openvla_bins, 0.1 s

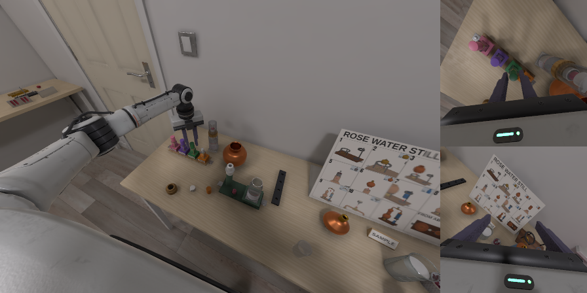R 573 200 202, 27 -18 95, 91 -27 -31, 128. L -138 -13 724, 0 70 72, 93 -27 26, 31. Base. Head 20 46. Camera 1341, 0 -70 -72

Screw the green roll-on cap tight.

128 128 128 128 128 128 255 128 128 128 128 98 97 63 128 128 128 128 128
